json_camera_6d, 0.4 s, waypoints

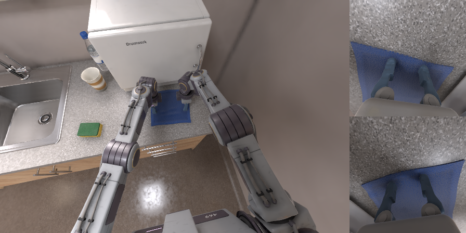R 53 -69 661, 0 40 92, 10 91 -39, 49. L -108 -54 654, 0 39 92, -10 -92 39, 48. Base. Camera 1508, 0 -39 -92
{"right": {"position": [0.053, -0.069, 0.661], "rotation": [0.995, -0.093, 0.035, 0.100, 0.914, -0.394], "gripper": 0.049}, "left": {"position": [-0.108, -0.054, 0.654], "rotation": [-0.995, 0.091, -0.044, -0.101, -0.915, 0.390], "gripper": 0.048}, "base": [0.000, 0.000, 0.000]}

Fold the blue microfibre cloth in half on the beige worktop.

{"right": {"position": [0.056, -0.069, 0.661], "rotation": [0.995, -0.093, 0.036, 0.099, 0.913, -0.395], "gripper": 0.030}, "left": {"position": [-0.110, -0.053, 0.655], "rotation": [-0.994, 0.097, -0.046, -0.107, -0.914, 0.390], "gripper": 0.031}, "base": [0.000, 0.000, 0.000]}
